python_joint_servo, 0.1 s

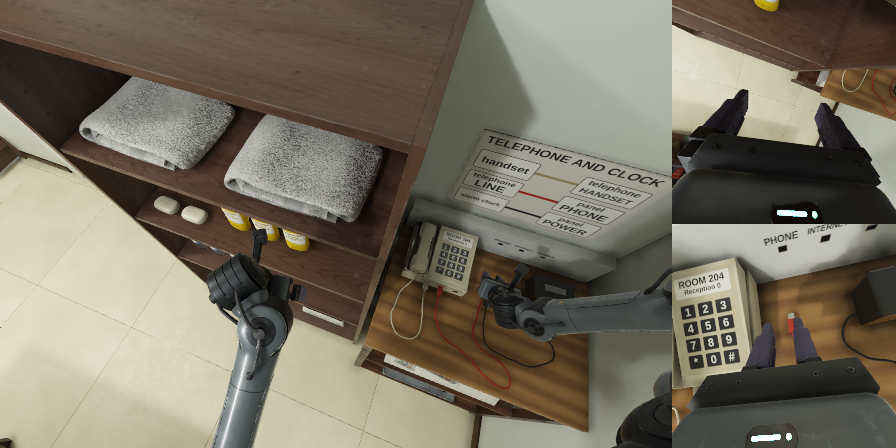R joints 11 67 -86 83 22 -45 -58, 280 -589 860, 44 -52 -73, -76 -65 0, 28. L joints 16 -5 -41 100 50 -105 134, 458 -19 1106, 15 -23 -96, -65 -76 8, 94. Torso joints 658. Base. Camera 218 -31 1773, 43 -23 -88, -47 -88 0
right.servo_j([0.185, 1.177, -1.500, 1.454, 0.380, -0.793, -1.013])
right.gripper.move(0.028)
left.servo_j([0.286, -0.081, -0.709, 1.745, 0.864, -1.833, 2.345])
left.gripper.move(0.094)
torso.move(0.658)
base.move(0.000, 0.000, 0.000)

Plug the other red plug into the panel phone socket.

right.servo_j([0.175, 1.168, -1.496, 1.392, 0.369, -0.743, -0.989])
